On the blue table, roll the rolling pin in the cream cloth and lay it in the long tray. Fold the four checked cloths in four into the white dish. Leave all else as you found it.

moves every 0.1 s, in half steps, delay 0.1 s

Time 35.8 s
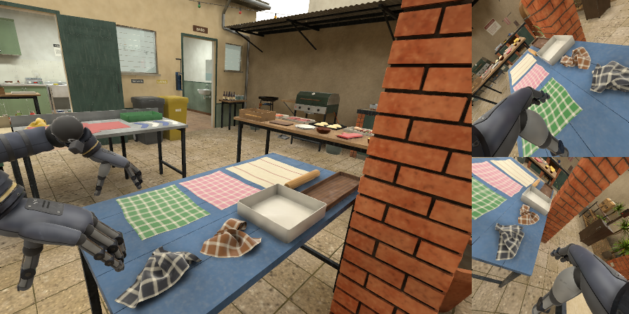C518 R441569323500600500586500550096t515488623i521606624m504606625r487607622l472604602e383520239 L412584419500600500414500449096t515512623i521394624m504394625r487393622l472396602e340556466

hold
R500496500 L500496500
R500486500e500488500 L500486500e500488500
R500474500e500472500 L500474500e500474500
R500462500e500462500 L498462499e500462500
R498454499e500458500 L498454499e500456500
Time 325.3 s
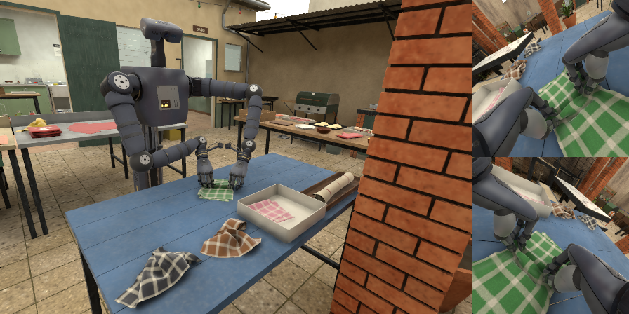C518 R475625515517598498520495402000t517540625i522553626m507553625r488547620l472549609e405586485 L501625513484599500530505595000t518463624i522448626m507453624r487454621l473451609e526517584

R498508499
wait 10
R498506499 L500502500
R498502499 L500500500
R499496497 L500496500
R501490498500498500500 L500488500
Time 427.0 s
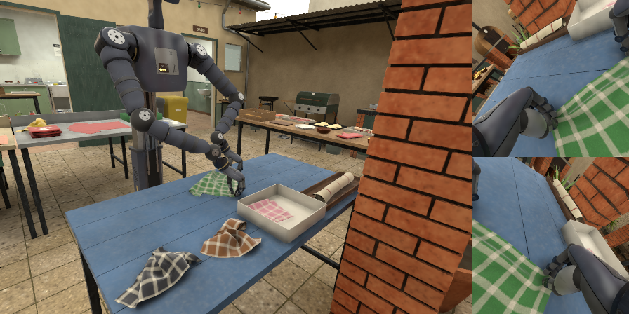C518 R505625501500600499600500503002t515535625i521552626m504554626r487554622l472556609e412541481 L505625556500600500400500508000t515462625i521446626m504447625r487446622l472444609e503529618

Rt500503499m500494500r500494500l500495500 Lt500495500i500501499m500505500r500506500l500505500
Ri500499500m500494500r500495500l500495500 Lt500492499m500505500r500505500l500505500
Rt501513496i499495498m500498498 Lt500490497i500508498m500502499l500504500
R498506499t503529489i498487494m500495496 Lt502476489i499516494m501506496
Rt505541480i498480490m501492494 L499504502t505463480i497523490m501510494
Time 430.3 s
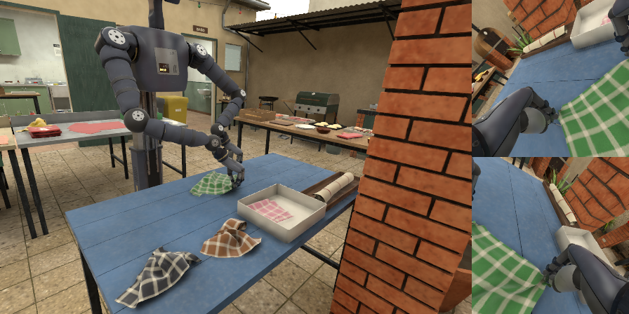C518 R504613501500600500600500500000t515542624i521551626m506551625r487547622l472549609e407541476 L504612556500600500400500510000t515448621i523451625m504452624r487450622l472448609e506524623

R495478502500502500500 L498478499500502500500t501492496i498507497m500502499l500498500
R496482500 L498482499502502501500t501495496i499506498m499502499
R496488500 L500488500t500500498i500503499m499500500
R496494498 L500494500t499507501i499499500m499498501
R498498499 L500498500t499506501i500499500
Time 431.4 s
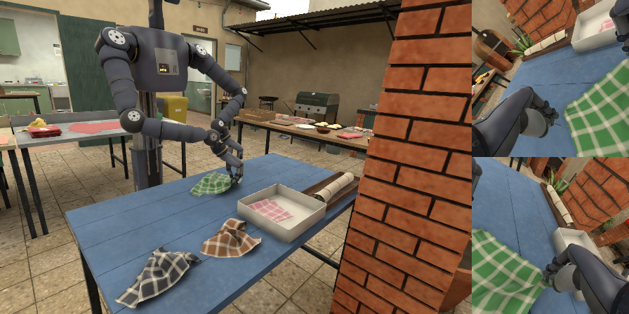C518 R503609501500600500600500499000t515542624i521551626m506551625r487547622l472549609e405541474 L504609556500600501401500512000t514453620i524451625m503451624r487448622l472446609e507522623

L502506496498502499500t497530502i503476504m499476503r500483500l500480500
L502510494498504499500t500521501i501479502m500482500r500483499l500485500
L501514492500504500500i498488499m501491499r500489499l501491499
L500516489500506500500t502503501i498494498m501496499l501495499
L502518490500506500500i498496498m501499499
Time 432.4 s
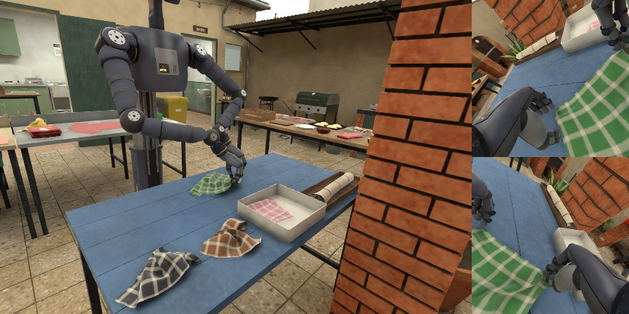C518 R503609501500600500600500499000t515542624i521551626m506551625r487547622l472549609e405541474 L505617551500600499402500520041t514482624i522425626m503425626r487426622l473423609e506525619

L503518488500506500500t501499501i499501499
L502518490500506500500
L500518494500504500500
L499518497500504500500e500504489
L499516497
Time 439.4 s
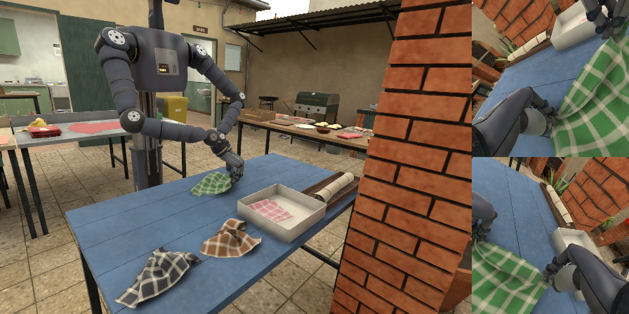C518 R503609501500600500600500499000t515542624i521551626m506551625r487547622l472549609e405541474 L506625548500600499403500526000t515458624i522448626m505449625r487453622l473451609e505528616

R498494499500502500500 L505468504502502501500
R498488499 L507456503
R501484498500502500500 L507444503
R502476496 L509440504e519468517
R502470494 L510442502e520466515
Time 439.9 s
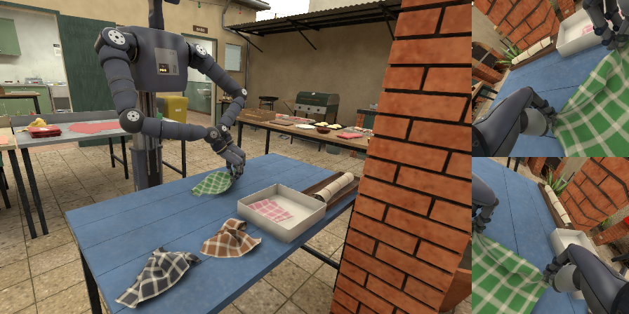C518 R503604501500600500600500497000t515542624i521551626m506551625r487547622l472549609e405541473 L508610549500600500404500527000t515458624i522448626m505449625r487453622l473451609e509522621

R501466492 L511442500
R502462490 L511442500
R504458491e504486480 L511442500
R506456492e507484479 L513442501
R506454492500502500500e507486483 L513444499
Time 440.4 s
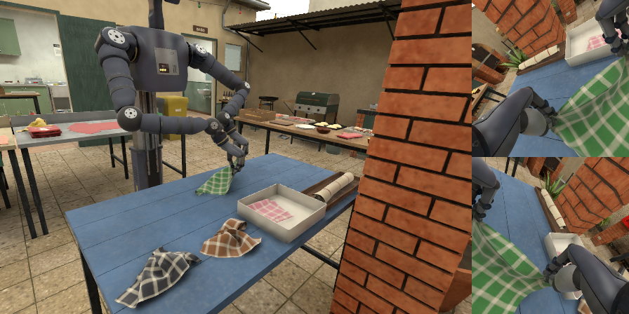C518 R504594499500600500600500497000t515542624i521551626m506551625r487547622l472549609e406538468 L511595549500600500404500527000t515458624i522448626m505449625r487453622l473451609e512513625

R506454492 L515444500
R509450493500502500500 L515444500500502500500
R511446494 L518444499
R514442493500502500500 L520444498500504500500e511466511
R516442494 L521446496e512466507
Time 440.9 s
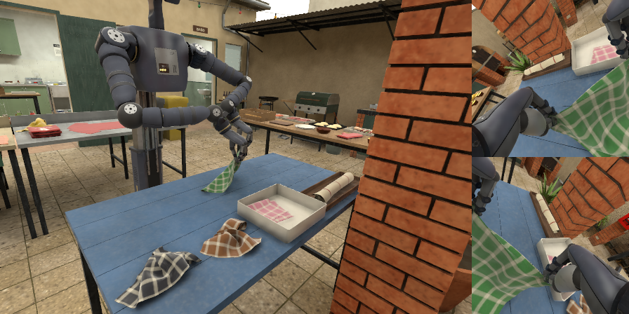C518 R507580497500600500600500495000t515542624i521551626m506551625r487547622l472549609e409534465 L516580549500600500404500529000t515458624i522448626m505449625r487453622l473451609e515505629

R518442494500504500500 L521446496e509468508
R518442493 L521446496502502501500
R519444491 L524446495
R519448491499502502500 L524446495500502500500
R522446490 L525446493
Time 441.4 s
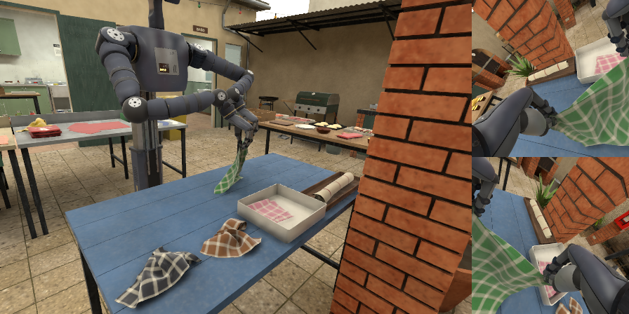C518 R512564495500600500600500493000t515542624i521551626m506551625r487547622l472549609e415528463 L522565547499600500405499530000t515458624i522447626m505449625r487453622l473451609e517497632

R524448490 L526448494501502498500
R524450489 L527448492
R525450487498502499500 L528450490500502500500
R522458490 L525458493
R517468490 L519468495
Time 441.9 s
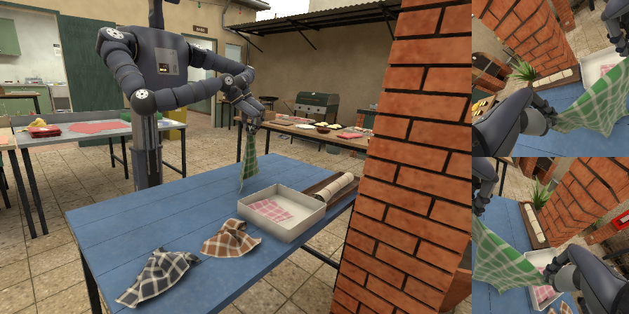C518 R518550493500600500600500492000t515542624i521551626m506551625r487547622l472549609e423521463 L529551545500600500405500532000t515458624i522447626m505449625r487453622l473451609e519492632

R512478492 L514478497
R507488494 L509488499
R504496495 L504494500
R502500496
hold
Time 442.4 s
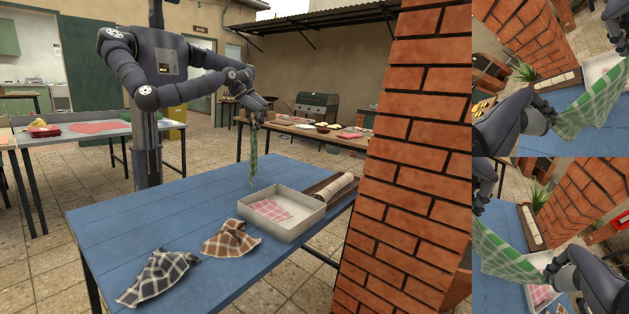C518 R521547492500600500600500492000t515542624i521551626m506551625r487547622l472549609e425519463 L531547544500600500405500532000t515458624i522447626m505449625r487453622l473451609e519490632

hold
R499502497
hold
hold
hold
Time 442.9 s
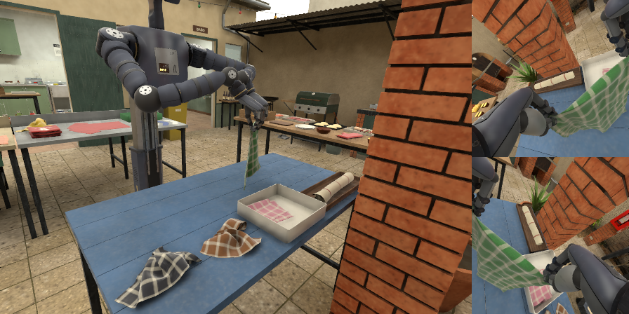C518 R521547492500600500600500492000t515542624i521551626m506551625r487547622l472549609e425519463 L531547544500600500405500532000t515458624i522447626m505449625r487453622l473451609e519490632

hold
hold
hold
hold
hold
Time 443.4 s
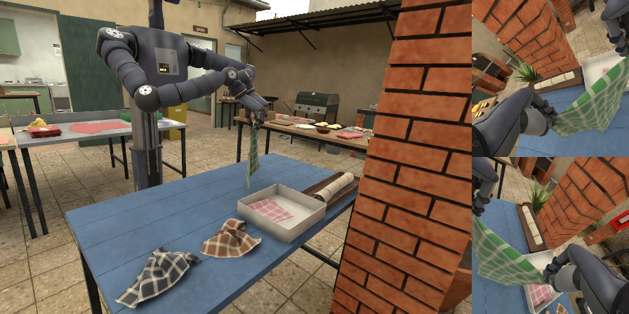C518 R521547492500600500600500492000t515542624i521551626m506551625r487547622l472549609e425519463 L531547544500600500405500532000t515458624i522447626m505449625r487453622l473451609e519490632

hold
hold
hold
hold
hold
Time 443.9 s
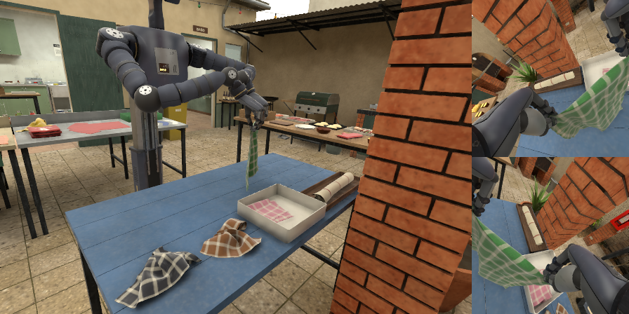C518 R521547492500600500600500492000t515542624i521551626m506551625r487547622l472549609e425519463 L531547544500600500405500532000t515458624i522447626m505449625r487453622l473451609e519490632

hold
hold
hold
hold
hold
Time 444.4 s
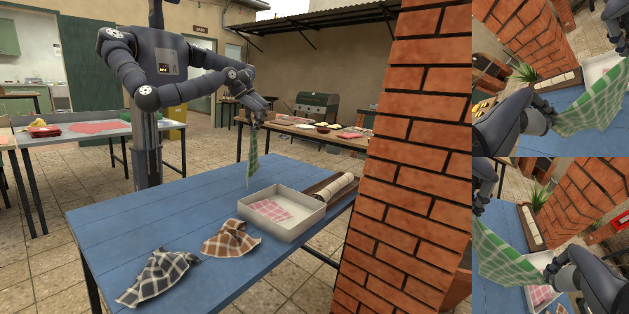C518 R521547492500600500600500492000t515542624i521551626m506551625r487547622l472549609e425519463 L531547544500600500405500532000t515458624i522447626m505449625r487453622l473451609e519490632

hold
hold
hold
hold
hold
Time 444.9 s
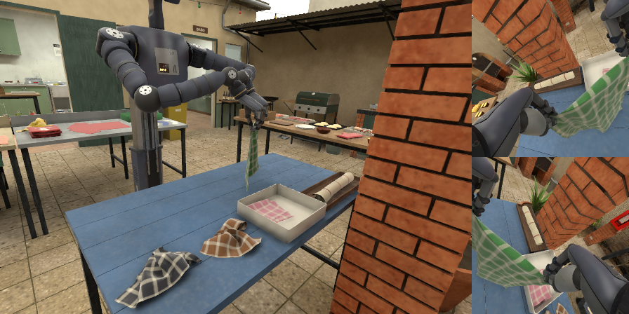C518 R521547492500600500600500492000t515542624i521551626m506551625r487547622l472549609e425519463 L531547544500600500405500532000t515458624i522447626m505449625r487453622l473451609e519490632

hold
hold
hold
hold
hold
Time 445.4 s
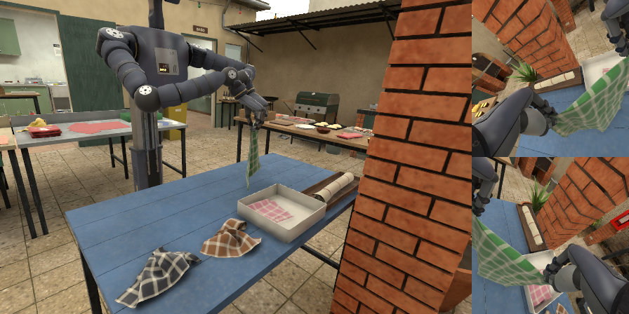C518 R521547492500600500600500492000t515542624i521551626m506551625r487547622l472549609e425519463 L531547544500600500405500532000t515458624i522447626m505449625r487453622l473451609e519490632

hold
hold
hold
hold
hold
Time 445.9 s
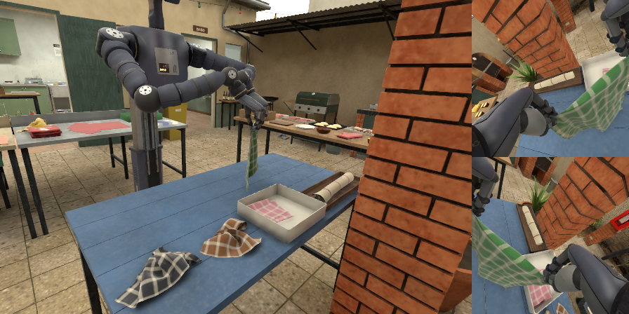C518 R521547492500600500600500492000t515542624i521551626m506551625r487547622l472549609e425519463 L531547544500600500405500532000t515458624i522447626m505449625r487453622l473451609e519490632

hold
R494506498500502500500 L496504500
R487508499e491502492 L490506502
R478514501 L481512503e503496499
R470518505499500502500 L471516503501500503500e502502496
R458524506501500503500 L457518504e500512496
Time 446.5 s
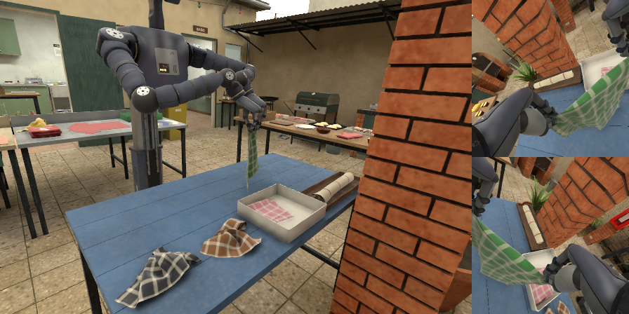C518 R516549493499600500600501491000t515542624i521551626m506551625r487547622l472549609e422521461 L527549544499600500405499532000t515458624i522447626m505449625r487453622l473451609e519491632

R447524508501500503500 L447520508501502503500
R441522510500500504500 L443520511500502504500
R441518512501500507500 L441516510502500505500
R441516512501500507500 L441516512502500505500
R443516511501500507500 L443518513501500507500
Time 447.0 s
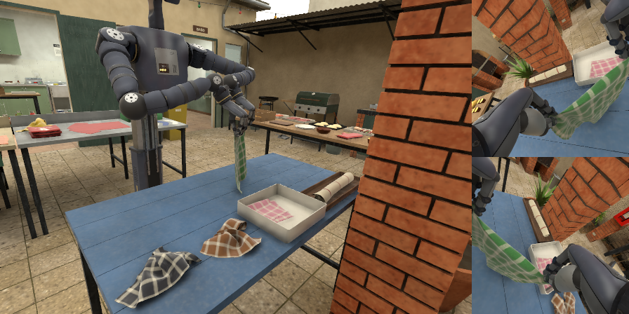C518 R501554496495600501599505491000t515542624i521552626m506551625r487547622l472549609e412526459 L512554547495600501406495532000t515458624i522447626m505449625r487453622l473451609e518495630

R444520509 L443520511
R446524510500500504500 L445522512500500504500
R445526512500500504500 L445526512502500505500e497522486
R448528510 L448528510e499524482
R449532509501500503500 L448530510501500503500
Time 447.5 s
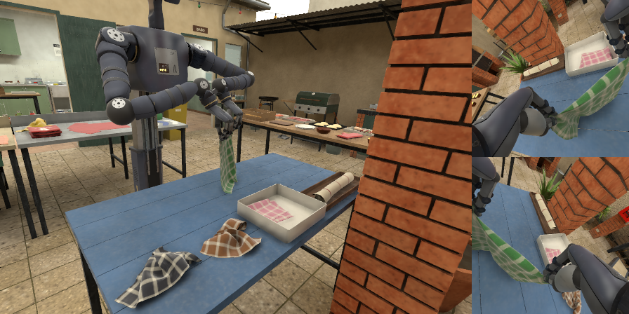C518 R486561499492600501599508491000t515542624i521552626m506551625r487547622l472549609e400531457 L496561550491600502406491532000t515457624i522447626m505449625r487453622l473451609e518502627

R449534509500500504500 L448532510
R449532509501500503500 L449534509
R449534509e452508495 L450534511
R450536509e452506495 L450534511
R452536510499500497500 L450536509
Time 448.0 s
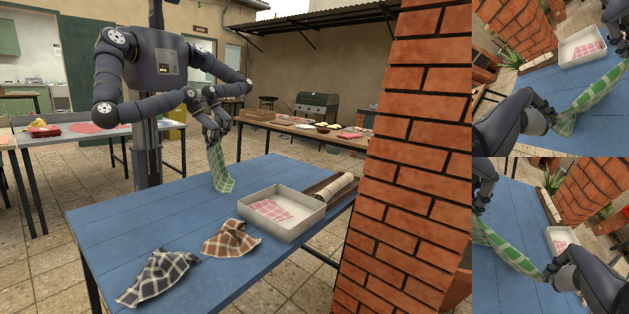C518 R471570502490599502599510491000t515542624i522552626m506551625r487547622l472549609e387534456 L482570553490600502406490532000t515457624i522447626m505449625r487453622l473451609e514512623

R450538509 L452538510501500498500
R451538508 L452538510
R455538509499500497500 L452540510499500497500e480538481
R455540509500500496500 L455540509500500496500
R455542509500500496500 L457542510500500496500
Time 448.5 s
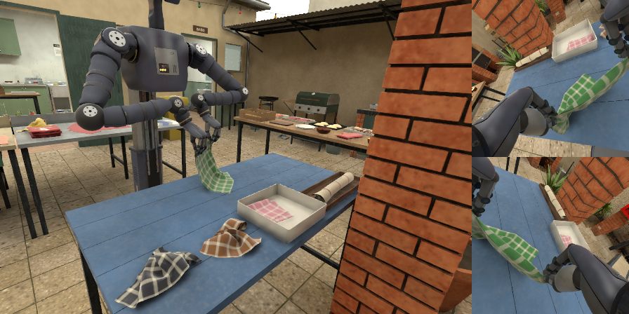C518 R459581505493600501599507491000t515542624i521552626m506551625r487547622l472549609e373536457 L469581556493600502406493532000t515457624i522447626m505449625r487453622l473451609e508524617

R457542508500500496500 L457542510500500496500
R465536507 L464536509500500496500
R472530505499500497500 L472528505499500497500
R481520503 L483520504
R489512500 L492512503
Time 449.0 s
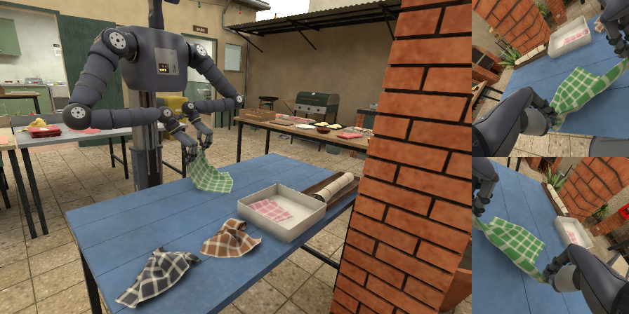C518 R450590506496600501600504491000t515542624i521552626m506551625r487547622l472549609e362537459 L460590558496600501405496532000t515457624i522447626m505449625r487453622l473451609e501532615

L497506501
R500502500
hold
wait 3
R504496500 L504496500
R510490498 L510490498
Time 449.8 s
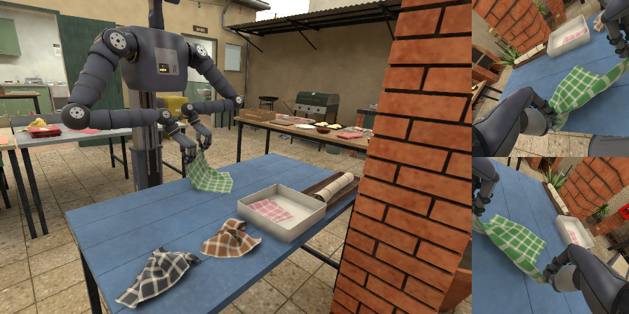C518 R449591507496600501600504491000t515542624i521552626m506551625r487547622l472549609e362537460 L460591558496600501405496532000t515457624i522447626m505449625r487453622l473451609e501532615

R519482495 L519482497e517484501
R528476495499502502500 L528476495501502503500e526474505
R538468492500502504500e547500492 L541468491500502504500e531464513
R548460490500500504500e557496489 L550460491500502504500e533456519
R552458490500500504500e560496493 L552458490500502504500e533452519
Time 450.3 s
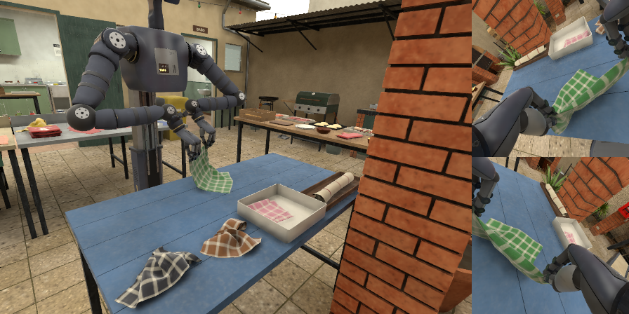C518 R457584505494600501599506490000t515542624i521552626m506551625r487547622l472549609e372537458 L468584556494600501406494533000t515457624i522447626m505449625r487453622l473451609e508524618

R550458491500502504500e558496496 L553458488502502505500e529450519
R548460490500502506500 L553458488502502505500e526450520
R549460488500502504500 L551460487500502504500e524450521
R550460489500502504500 L552460490500502504500e521450522
R551460491502504505500 L556460491500504504500e518448525
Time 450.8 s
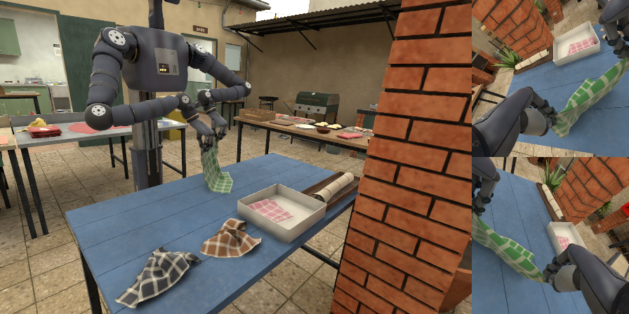C518 R471573502489599502599511489000t515542624i522552626m506551625r487547622l472549609e388535457 L482573553489599503407489535000t515457624i522447626m505449625r487453622l473451609e515510623

R551460491 L557460489501504503500e516450524
R550460491501504503500 L557460489501502503500e513452521
R548460490500504504500 L556460487500502504500
R545462486 L553462483500504504500
R542460479501502503500 L548462479501504503500
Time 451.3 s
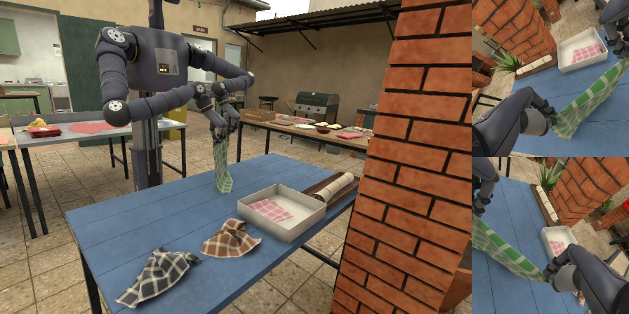C518 R484562499485599503598515486000t515543624i522552626m506551625r487547622l472549609e403530458 L497562549485599504409485537000t515457624i522447626m505449625r487453622l473451609e518498629

R537460474501504503500 L545460476501504503500
R534456471500506500500 L543456470500504500500
R532454470499506497500 L542454468499504497500
R533456468497504497500 L542456468500504496500
R534462467498504495500 L543462464500506496500
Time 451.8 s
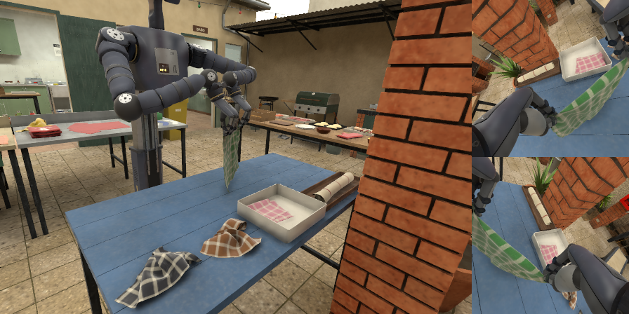C518 R495549491485599504597515482000t515543624i522552626m506551625r487547622l472549609e412524456 L511549540486599505410485541000t515457624i522447626m505449625r487453622l473451609e521492626

R533476462498506495500 L543476460498506495500e512486472
R536490457498506495500 L544490451496504494500
R538498447497506492500 L547498442497504492500
R538502440496504490500 L546502437498506490500
R529506443496504490500 L538504440496506490500
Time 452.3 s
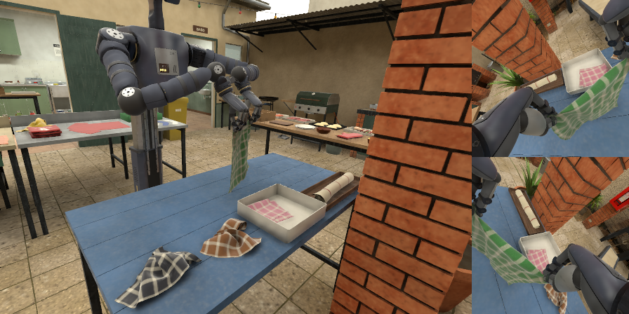C518 R506546478492600502597508477000t515543624i522552626m506551625r487547622l472549609e414520455 L524546526492600503412491546000t515457624i522447626m505449625r487453622l473451609e524492615

R515506454498506490500 L524506454496504490500
R492512477497504492500 L496512479497502492500
R469520502498502495500 L470518500498502495500
R447528519500500496500 L448528519e496514505
R436534527499500497500e443524491 L438536528499500497500e494518508
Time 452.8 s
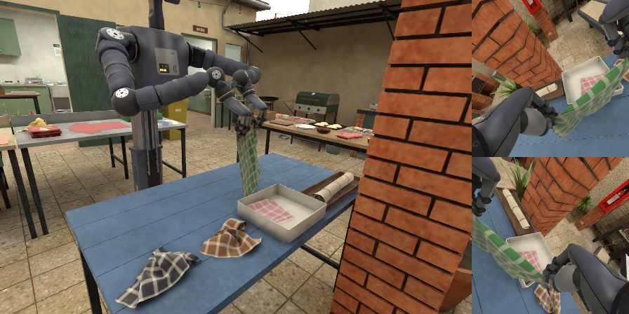C518 R504550472498600500597502474000t515543624i522552626m506551625r487547622l472549609e406524453 L523549520498600501413498549000t515457624i522447626m505449625r487453622l473451609e524495611

R439538526 L439538526e492522508
R446538520501500503500 L445538522501500503500
R450540520502500505500 L448538519502500505500
R451540518502500505500 L450538520502500505500
R450538520502500505500 L450540520502500505500
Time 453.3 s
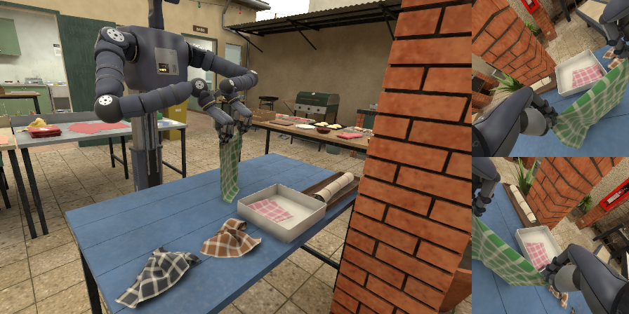C518 R488560479497600501597503474000t515543624i522552626m506551625r487547622l472549609e393529453 L507560527497600502413496549000t515457624i522447626m505449625r487453622l473451609e522502612

R448540519502500505500 L450540520502500505500
R451542518 L450540520
R451542518501500503500 L451542518e490528493
R454542517 L454544517501500503500
R454544517 L454544517
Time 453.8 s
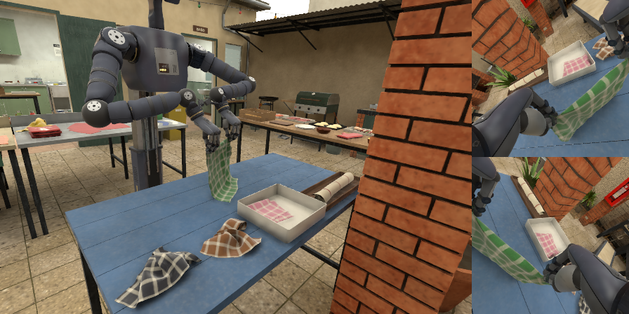C518 R474572484493600502596507474000t515543624i522552626m506551625r487547622l472549609e381534454 L493572533494600503413493548000t515457624i522447626m505449625r487453622l473451609e518510611

R453544519501500503500 L453542519
R450540520 L450540520
R448538519 L448538519
R446536520499500497500e450500505 L446536520e480532491
R446532520 L445532522499500497500e479532489
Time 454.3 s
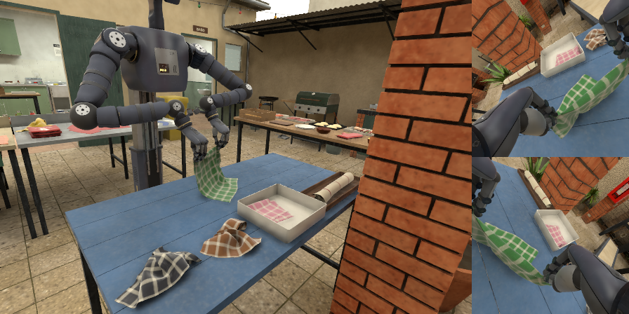C518 R459584490493600502596507474000t515543624i522552626m506551625r487547622l472549609e368535457 L478584539493600503413492548000t515457624i522447626m505449625r487453622l473451609e512520609

R443528522499500497500 L445528522
R443524522499500497500 L440524523499500497500
R442520523499500497500 L442520523500500496500
R448514519499500497500 L450516520500500496500
R459510515499500497500 L459510515e479522489
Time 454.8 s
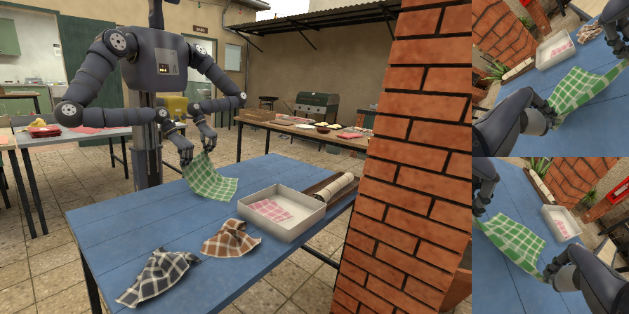C518 R445590496495600501596505474000t515543624i522552626m506551625r487547622l472549609e353534459 L464590544496600502413496548000t515457624i522447626m505449625r487453622l473451609e504531608

R474506511499500497500 L474506511
R485504505 L484504506500500500500
R495502502
R499500502
hold
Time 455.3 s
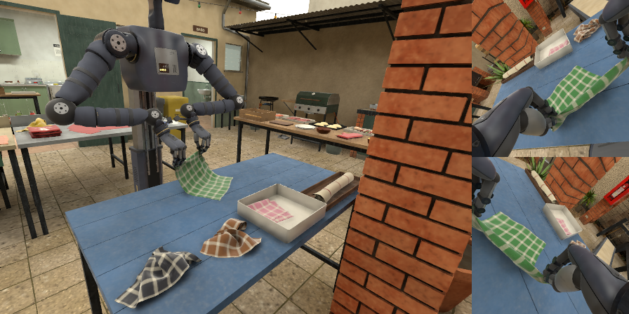C518 R440591498497600501597503474000t515543624i522552626m506551625r487547622l472549609e350533460 L459591546497600502412496548000t515457624i522447626m505449625r487453622l473451609e502533606

hold
R503500499 L502500501
R509502499 L506500500499500497500
R515504500499498497500 L513504501499498497500
R524506499499496497500 L518506503499496497500
R530510500499496497500 L524508504499496497500
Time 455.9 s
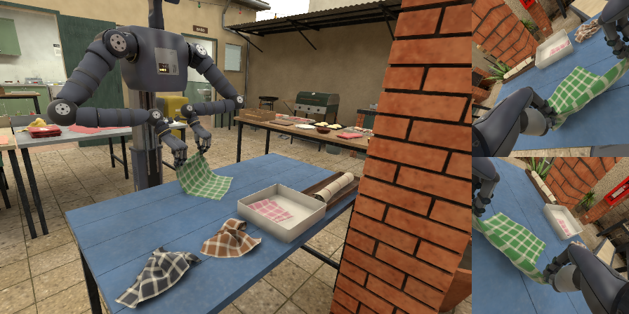C518 R442592498498600500597502475000t515543624i522552626m506551625r487547622l472549609e352534461 L461592546498600501412498547000t515457624i522447626m505449625r487453622l473451609e503532608

R535512500499496497500 L529512504499496497500
R538514499500494496500 L529514504499494497500
R538516499500494496500 L527516503499494497500
R536518498499496497500 L525518502499496497500
R534520497499496497500 L525520502499496497500e506494502
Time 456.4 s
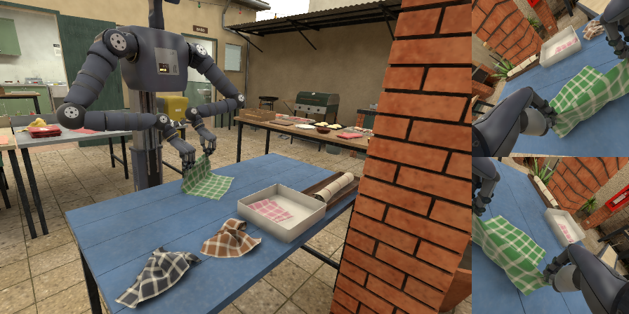C518 R452596498501600500598499480000t515543624i522552626m506551625r487547622l472549609e359538462 L468595547500600500410500543000t515457624i522447626m505449625r487453622l473451609e504530611

R533522499499494497500 L526522500499494497500e504496500
R532524496499494497500 L526524500499494497500e502498501
R532524496499496497500 L523526501499496497500
R531526498499496497500e527504503 L523526501499496497500
R531526498499494497500 L522526500501494498500
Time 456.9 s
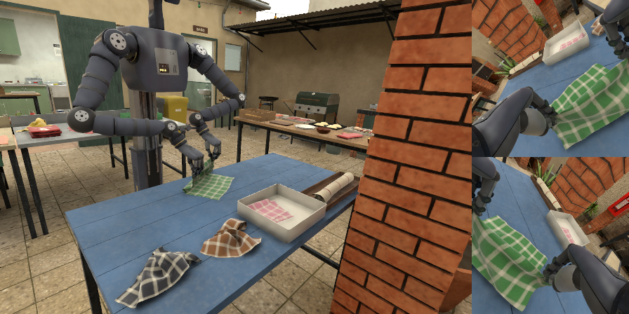C518 R462602497502600499599497485000t515543624i521552626m506551625r487547622l472549609e367540463 L475602547503600499408503539000t515457624i522447626m505449625r487453622l473451609e505529612

R532526496501494498500 L522526499501494498500
R532524496501496498500 L522526499499496497500
R529526497499496497500 L522526499499496497500
R529526497499494497500 L520526500500494500500
R529528497 L520528500500494500500
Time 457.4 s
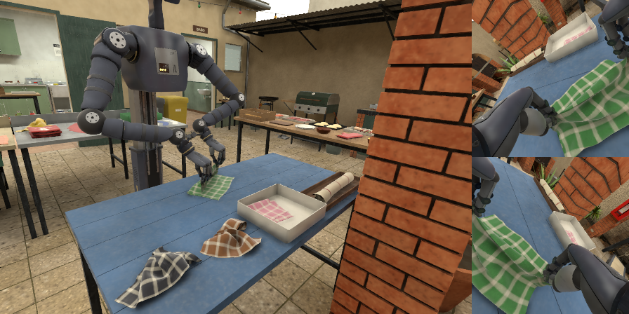C518 R470610496504600498599496490000t515543624i521551626m506551625r487547622l472549609e375542465 L482610547505600499406505534000t515457624i522447626m505449625r487453622l473451609e504530612

R528530496501496498500 L520528500501496498500
R528530496501494498500 L520528498499496497500e499504491
R526530496 L519530497498496499500
R523530497498496499500 L516532498500496500500
R519526497 L513528499
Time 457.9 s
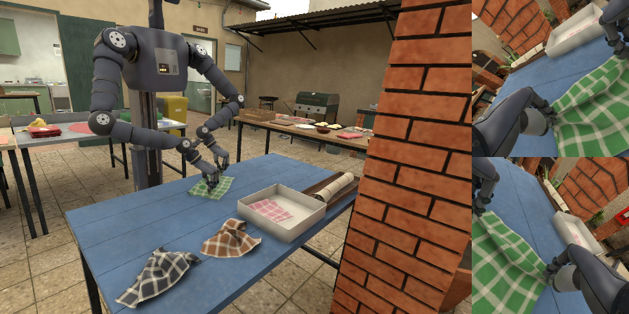C518 R478618495505600499600495494000t515543624i521551626m506551625r487547622l472549609e382544468 L487618546505600499405505530000t515457624i522447626m505449625r487453622l473451609e503532610

R514520497500498500500 L511522500500498500500
R509514499 L507514499
R504510500 L503508499
L500504500
hold
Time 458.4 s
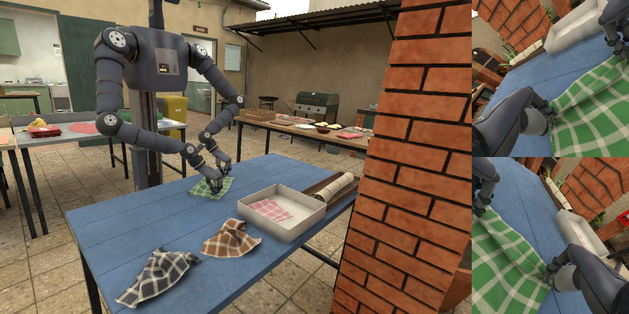C518 R481623494505600499600495495000t515543624i521551626m506551625r487547622l472549609e385544469 L489623546505600499404505529000t515457624i522447626m505449625r487453622l473451609e502533609

R500500500
hold
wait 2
Rt506537479i497477489m499490494r500501500 Lt505464479i497524488m500511494r500499500l499499500
Rt503521489i499490495m499499497r499508501l499507501 Lt503480489i498512494m500502497r499492501l498494501
Rt501495499i499509500m499512500r499516501l499518501 Lt501506499i499493499m500488500r499482501l498482501
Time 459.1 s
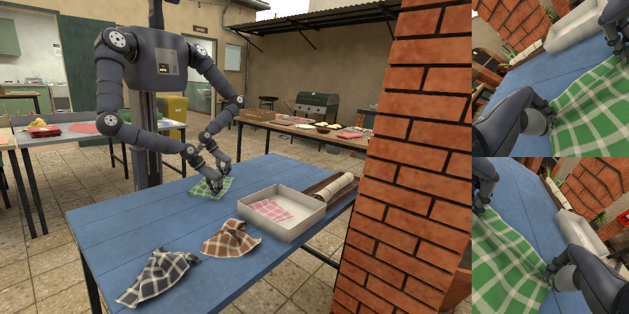C518 R481623494505600499600495495000t514543624i522551626m503551625r487549622l472551609e385544469 L489622546505600499404505529000t514457623i521446626m503448625r487451622l472449609e502533609

Rt500479500i499518500m501516500r499522500l500521500 Lt501521501i499483500m501480501r499478500l500478500
Rt501476501i499520499m500516500r501517500l501514499 Lt501524502i499482500m501481501r501487499l501486499
Rm500512500r501509499l501508499 Lt500517501i500487499m500490500r501491499l501492499
Rt500494500i500505499m500506500r501504499l501505500 L500500500t500505500m500497500l501495500
Rl501503500 Li500499500
